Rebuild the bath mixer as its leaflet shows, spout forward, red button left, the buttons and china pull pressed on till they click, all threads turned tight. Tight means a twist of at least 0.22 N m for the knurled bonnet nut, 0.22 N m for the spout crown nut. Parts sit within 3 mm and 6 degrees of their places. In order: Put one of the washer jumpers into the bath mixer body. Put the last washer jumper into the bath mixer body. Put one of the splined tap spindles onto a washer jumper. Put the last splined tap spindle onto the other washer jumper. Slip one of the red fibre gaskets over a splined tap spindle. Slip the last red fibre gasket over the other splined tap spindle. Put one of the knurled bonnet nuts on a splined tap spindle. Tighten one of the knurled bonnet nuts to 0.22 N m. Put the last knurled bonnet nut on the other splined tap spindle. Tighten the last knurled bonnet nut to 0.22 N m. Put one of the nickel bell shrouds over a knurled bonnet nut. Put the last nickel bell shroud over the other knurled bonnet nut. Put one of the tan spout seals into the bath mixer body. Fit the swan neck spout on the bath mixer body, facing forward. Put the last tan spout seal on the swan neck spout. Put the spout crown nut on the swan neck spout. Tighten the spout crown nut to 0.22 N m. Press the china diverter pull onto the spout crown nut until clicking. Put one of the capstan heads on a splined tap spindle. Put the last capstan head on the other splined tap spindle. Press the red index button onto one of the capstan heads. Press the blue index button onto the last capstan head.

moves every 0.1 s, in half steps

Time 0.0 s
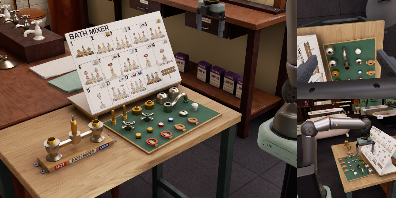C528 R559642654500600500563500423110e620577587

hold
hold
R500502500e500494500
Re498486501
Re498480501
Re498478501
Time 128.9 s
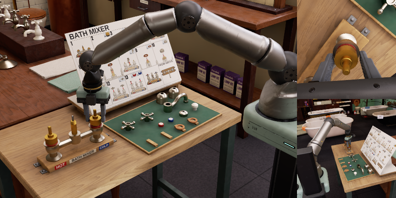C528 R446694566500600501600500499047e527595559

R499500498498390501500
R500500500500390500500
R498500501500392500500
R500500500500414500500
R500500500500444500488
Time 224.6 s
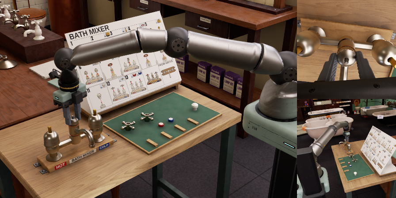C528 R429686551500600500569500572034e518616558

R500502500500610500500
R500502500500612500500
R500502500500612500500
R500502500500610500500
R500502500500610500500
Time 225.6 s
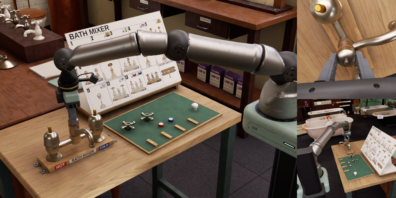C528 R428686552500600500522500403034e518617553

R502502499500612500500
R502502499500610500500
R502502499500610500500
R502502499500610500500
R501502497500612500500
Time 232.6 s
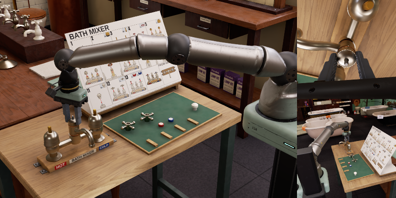C528 R429687552500600500415500553035e518618548

R499500498500608500500
R499500498500588500500
R499500498501562502500
R499498498501532502500
R500498500500510500500
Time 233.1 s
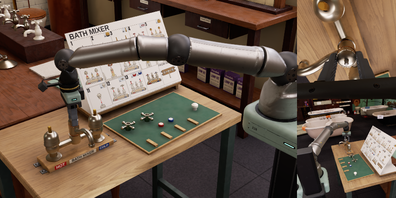C528 R429687552500600500461500592034e518619547

hold
hold
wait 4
R500496500500476500510
R500496500500450500508
R500500500500424500500
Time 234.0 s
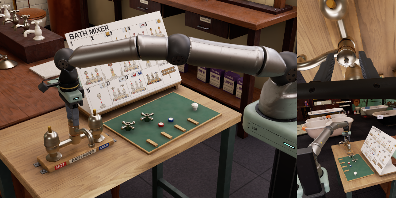C528 R429686552500600500445500583042e518618547

R500502500500402500500
R500502500500394500500
R500500500500392500500
R500500500500392500500
R500500500500392500500e498502501
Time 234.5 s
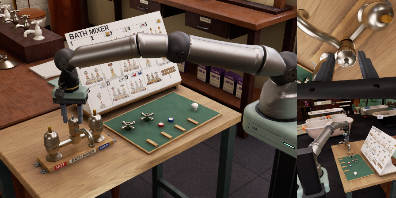C528 R428686551499600500400499498042e519617549

R500500500499392498500
R499500498499392498500
R498500501500392500500
R501500502500394500500
R502500499500394500500
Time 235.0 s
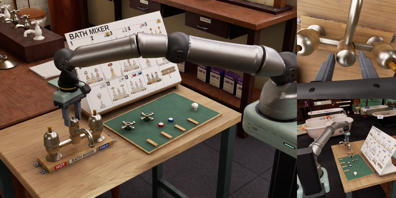C528 R428686552500600500451500413042e518618551

R500500500500392500500
R500500500500392500500
R500500500500392500500
R502500499500392500500
R500500500500392500500
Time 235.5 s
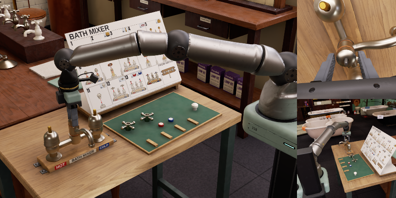C528 R429686551500600500551500414042e518617553

R500500500500394500500
R500500500500394500500
R500500500500392500500
R500500500500392500500
R500500500500392500500
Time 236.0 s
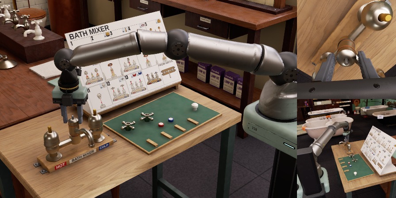C528 R428686551500600500600500501042e518617555

R501500502500392500500
R501502502500392500500
R500500500500396500500
R500500500500416500500
R500500500500444500460
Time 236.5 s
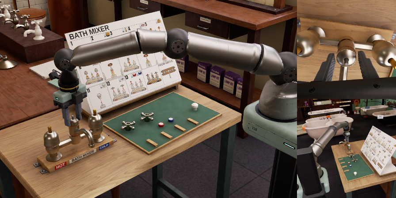C528 R429686552500600500556500583042e518617558

R500500500500492500460
R499500498500538500460
R500500500500574500500
R500500500501598502500
R500500500501608502500
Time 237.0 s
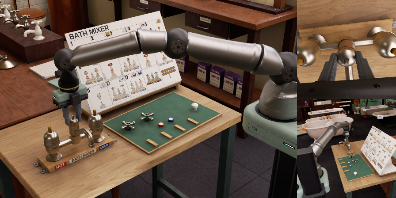C528 R429686551500600500585500553033e518617557

R500500500500608500500
R500500500500608500500
R500500500500608500500
R500500500500608500500
R500500500500608500500
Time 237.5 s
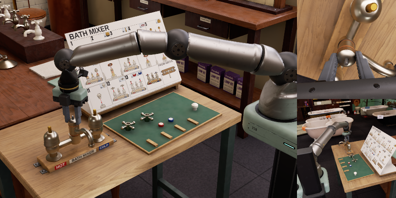C528 R428686551500600500588500453033e518617554

R500500500500608500500
R500500500500608500500
R500500500500608500500
R500500500500608500500
R500500500500608500500
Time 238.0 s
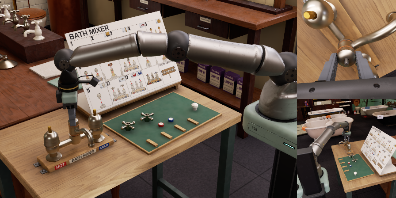C528 R428687552500600500504500400033e518618552

R500500500500608500500
R500500500500608500500
R500498500500608500500
R500498500500608500500
R500498500500608500500
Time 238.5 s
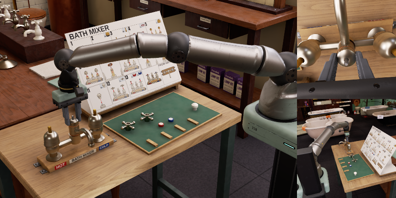C528 R428687552500600500415500447033e518618550

R500498500500606500500
R499498498500608500500
R500498500500608500500
R500498500500608500500
R500498500500610500500
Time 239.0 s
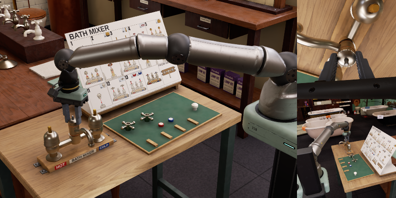C528 R428687552500600500411500545034e518619548

R500500500500608500500
R500500500501588502500
R500500500503562501500
R500500500500534500500
hold
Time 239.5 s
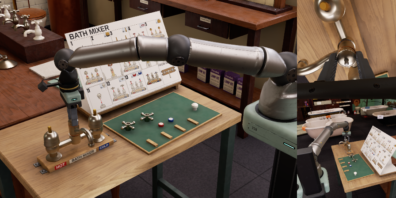C528 R428686552500600500460500592035e518619547

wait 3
R500502500
hold
hold
R500504500500502500510
R500504500500502500508
hold
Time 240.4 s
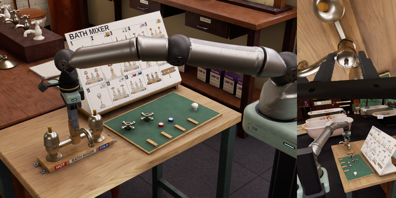C528 R428687552500600500461500592043e518619547

hold
R500498500500492500500
R500498500500478500500
R500500500500462500500
R500500500500446500500
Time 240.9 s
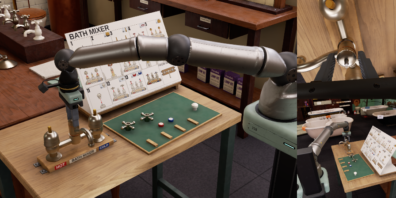C528 R428687552500600500446500584042e518619547

R500500500500444500500
R501500502500454500500
R500500500500470500460
R500500500500488500460
R500500500500498500466
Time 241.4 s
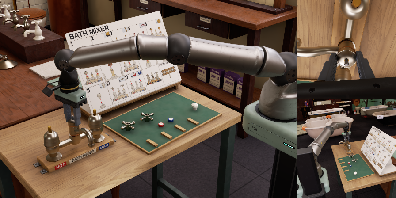C528 R428687552500600500420500560034e518618548

hold
R500500500500508500500
R500500500500522500500
R500500500500540500500
R500500500500556500500
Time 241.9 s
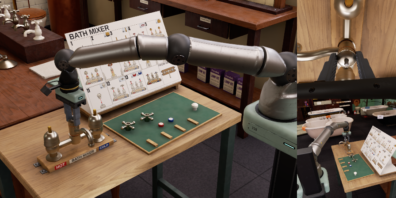C528 R429687552500600500431500573034e518619548

R500500500500558500500
R500500500500546500500
R500500500500532500500
hold
hold
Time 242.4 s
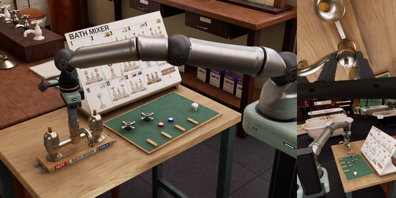C528 R428687552500600500460500592034e518619547

hold
R500500500500502500511
hold
hold
hold
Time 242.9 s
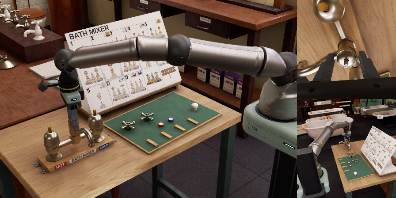C528 R428687552500600500461500592045e518619547

R500490500
R500470500
R512454508500494500500
R532448522500484500500e527422477
R554460535500474500497e540400471
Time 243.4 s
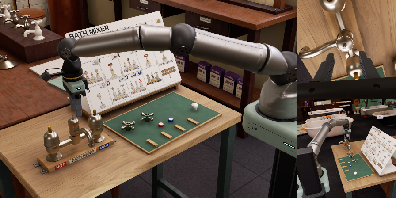C528 R433677555500600500453500588045e521610545

R574486546500466500500e547396484
R584506556502460499500e551408498
R587512554502458499500
R586514555501458497500
R584516557499460498500
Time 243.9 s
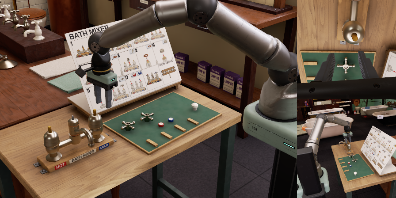C528 R457679570500600500423500564042e535585545

R586518555500460500500
R585520553502460499500
R583520554501460497500
R584520556499458498500
R583520554499458498500
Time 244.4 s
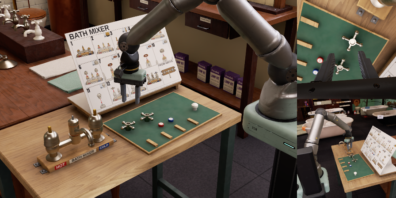C528 R481685585500600500404500529042e545572554

R583520554500460500500
R583520554500460500500
R584518556499460498500
R583520554499460498500
R583520554500460500500
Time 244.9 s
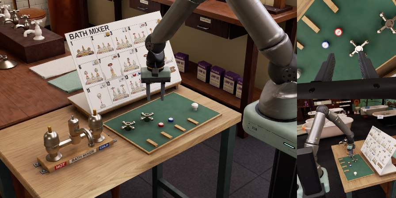C528 R504690599500600500401500490042e554565566

R586520555502460499500
R583520554502458499500
R583520554499458498500
R584520556499460498500
R583520554500460500500
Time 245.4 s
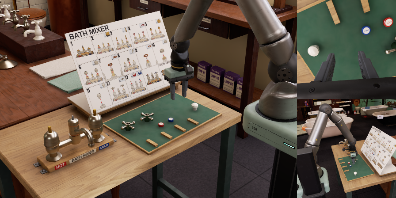C528 R528696614500600500412500452042e562562579

R583520554500460500500
R574522548500464500500
R560524539500470500500
R539524523499480498500
R517522511
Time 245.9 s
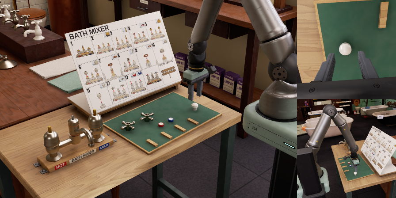C528 R544703625500600499428500430042e569562593

R503518503
R498512501
R498508501
hold
hold
hold
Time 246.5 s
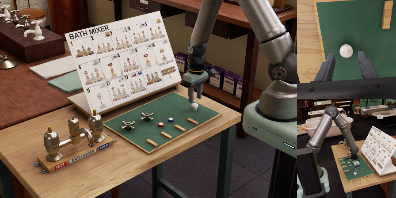C528 R544705625500600500428500430042e567564595

R500510500
R502522499
R500528500
R500526500
R500522500
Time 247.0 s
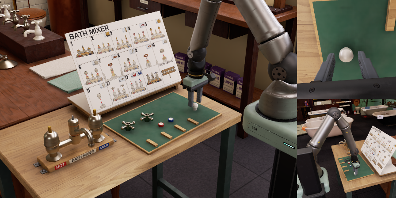C528 R544710625500600499428500430042e564568598

R500520500
R500512500
hold
hold
R500500500501500502460
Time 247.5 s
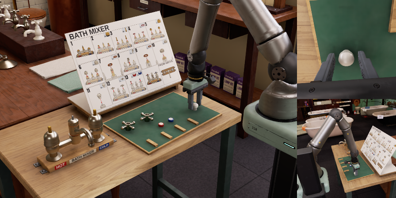C528 R544713625500600500428500430042e563570600

R500500500501500502460
R500500500500500500472
R500500500
hold
hold
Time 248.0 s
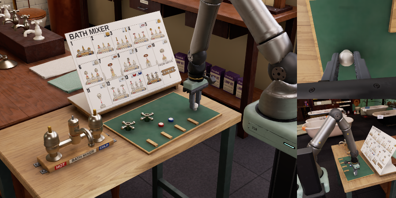C528 R544713625500600500428500430026e563570600

R495478498
R486458491
R459456473502498499500
R432460458e487482445
R417464446500498500500e484488446
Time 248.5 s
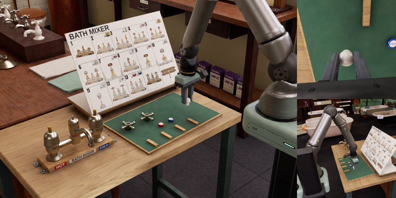C528 R532703618500600501429500430026e563564590

R416468444
R414470443500498500500
R412470444
R414470443498498501500
R414470445498498501500
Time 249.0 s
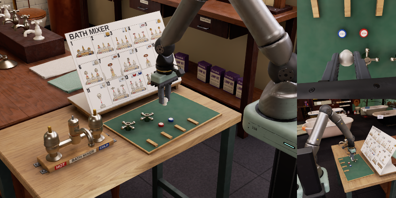C528 R508694602500600500430500428026e557564576

R414470445500498500500
R414470443
R414470443500498500500
R414470445
R412470444501498502500
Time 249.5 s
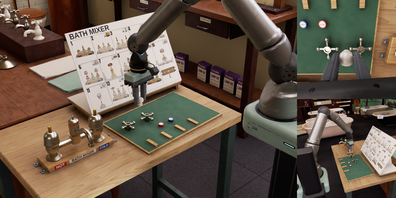C528 R484686587501600500431501427026e550568566

R412470444501496502500
R414470443
R414470443498498501500
R414470443
R414470445
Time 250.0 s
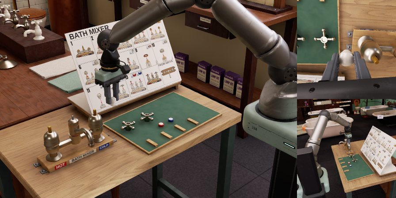C528 R459677571500600500433500426026e540577559

R414472445500498500500
R412474444
R411476442501498502500
R414478443
R429484455499498503500
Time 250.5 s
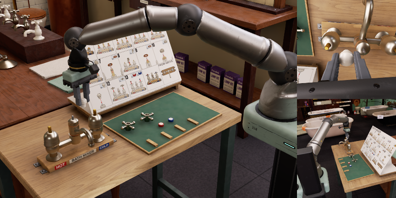C528 R436670556500600500434501425026e526596553

R441492465
R458500475500498500500
R480514488500498500500
R495518498
R500512500
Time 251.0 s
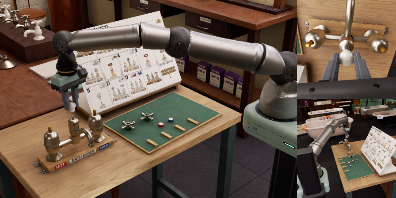C528 R429672551500600500435500424026e519615553

R498510501
hold
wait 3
R500502500
R500506500
R500510500
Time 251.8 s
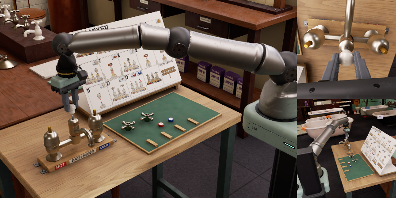C528 R428673552500600500435500424026e519615553

R500512500
R500512500
R500510500
R502510499
R502512499
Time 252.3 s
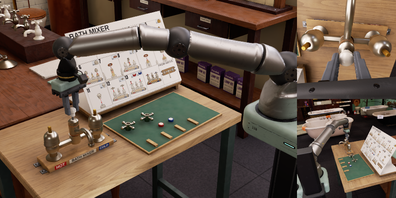C528 R429677552500600500435500424026e519614553

R500510500
R500510500
R500512500
R500512500
R500512500
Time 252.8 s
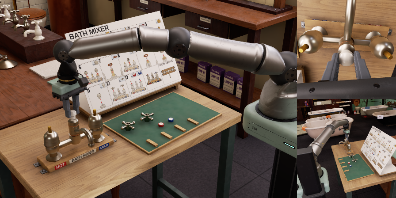C528 R429679552500600500435500424026e519615553

R500516500
R500522500
hold
R500522500
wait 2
R500516500
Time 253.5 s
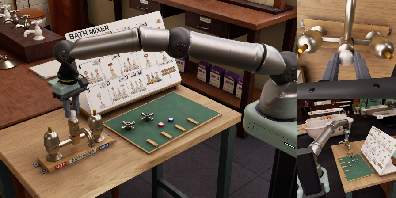C528 R428679552499600500435500424026e519615553

R500508500
R500502500
R500496500
R500500500
R500506500
R500500500
R500496500
R500494500
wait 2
R500496500
R500500500500500500511
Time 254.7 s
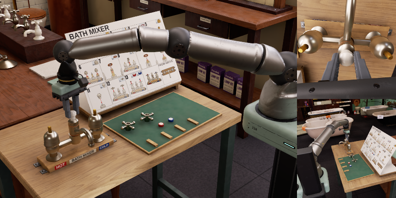C528 R428679552500600500435500424026e519615553

hold
hold
hold
R502498499
R500482500
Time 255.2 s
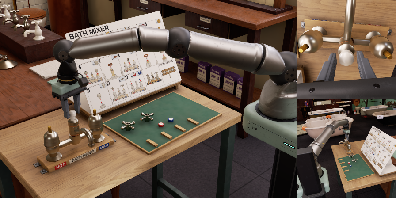C528 R428678551500600500435500424037e519615553

R503462503
R516444513503496501500
R529438525503490503500
R545464538505486507500
R556496549505484507500
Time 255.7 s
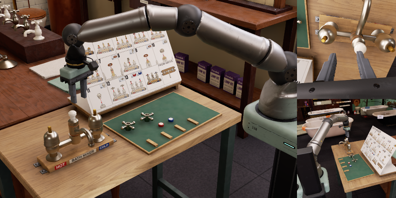C528 R436667558496600503441500419037e526597553

R563516553505482507500
R567528558505480509500e556420523
R572536558506478510500e553430527
R573540560505478509500e547444527
R569542557505480509500e541456529
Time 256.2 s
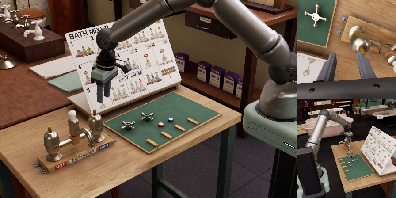C528 R455676574486599506459500409037e541576559

R569544557505480509500
R569544557504480509500
R567546558504480509500
R568546555502480510500
R568544555502480510500
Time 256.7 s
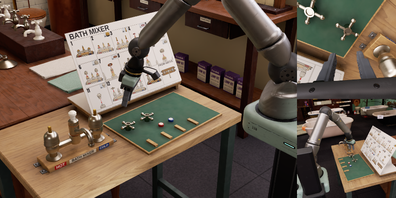C528 R475689590475597506478500402037e550568570

R568544555502480510500
R566546554502480510500
R560544550501482508500
R547542538500486506500
R530536523500492504500
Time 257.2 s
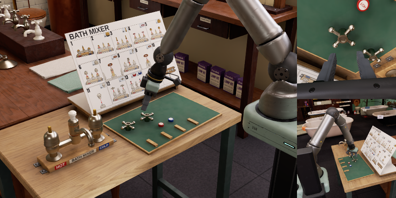C528 R490701602466594502494500400037e557568589

R514528509
R503518501
R500512500500500500500
R501508502
hold
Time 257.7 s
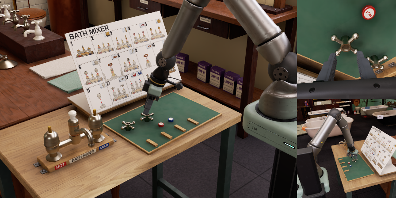C528 R491705603466594502495500400037e555571594

hold
hold
R498512501
R497524499500498500500
R498528501
R500522500
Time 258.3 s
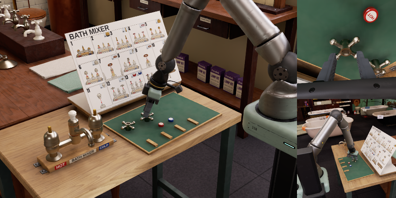C528 R491709603466594501496500400037e553574595

R500512500
hold
hold
R500500500500500500463
hold
